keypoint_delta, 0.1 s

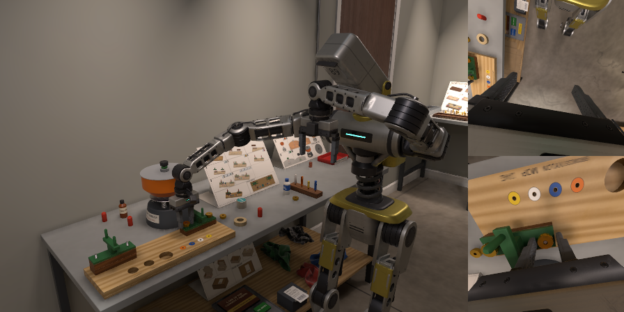R -208 698 1309, 0 100 0, -72 0 -69, 39. L 261 380 1151, 0 100 0, 68 0 -74, 110. Base. Camera 773, -1 31 95, 100 3 0

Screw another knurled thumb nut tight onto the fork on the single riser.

R500500500498500503502500499 L500500500 B500500500
